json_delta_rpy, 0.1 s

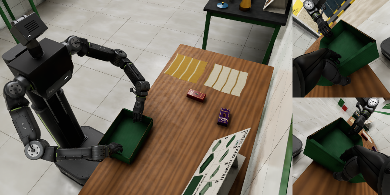R 532 -104 855, 0 0 -100, 2 100 0, 39, tips 13 14 104, 18 63 105, 3 68 105, -10 73 102, -23 65 92. L 508 184 854, 0 0 -100, -18 98 0, 60, tips 13 -6 105, 17 -87 105, 3 -71 105, -11 -72 102, -23 -72 92. Base. Camera 1102 -529 2075, -38 54 -75, 85 52 -7

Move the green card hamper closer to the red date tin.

{"right": {"grip": 0.39, "index": {"index_x": 0.0, "index_y": -1.1, "index_z": 0.0}, "middle": {"middle_x": 0.0, "middle_y": -1.6, "middle_z": 0.0}, "ring": {"ring_x": 0.0, "ring_y": -1.7, "ring_z": 0.0}, "little": {"little_x": 0.0, "little_y": -2.2, "little_z": 0.0}}, "left": {"grip": 0.68, "thumb": {"thumb_x": 0.0, "thumb_y": -1.0, "thumb_z": 0.0}, "middle": {"middle_x": 0.0, "middle_y": 1.5, "middle_z": 0.0}, "ring": {"ring_x": 0.0, "ring_y": 1.6, "ring_z": 0.0}, "little": {"little_x": 0.0, "little_y": 1.1, "little_z": 0.1}}}
